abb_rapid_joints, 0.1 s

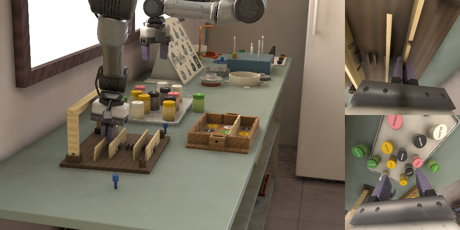R joints -16 4 -16 110 -1 -94 44, 280 -160 199, 0 0 -100, -47 -88 0, 59. L joints -13 41 -55 89 5 -47 -9, 147 290 42, 11 4 -99, 93 36 12, 5. Torso joints 672. Base. Camera -807 1523 539, 50 -83 -27, -85 -52 2
T_ROB_R: MoveAbsJ [-16.0,3.7,-15.7,110.1,-1.2,-93.7,44.0], vmax, fine, tool0;
T_ROB_R: g_MoveTo 59.0;
T_ROB_L: MoveAbsJ [-13.1,40.5,-54.5,88.7,5.0,-47.0,-8.8], vmax, fine, tool0;
T_ROB_L: g_MoveTo 5.3;
Set_torso [671.6];
Set_base [0.0,0.0,0.0];

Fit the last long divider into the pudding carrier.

T_ROB_L: MoveAbsJ [-13.3,40.6,-54.5,89.0,4.9,-47.1,-8.8], vmax, fine, tool0;
T_ROB_L: g_MoveTo 0.0;
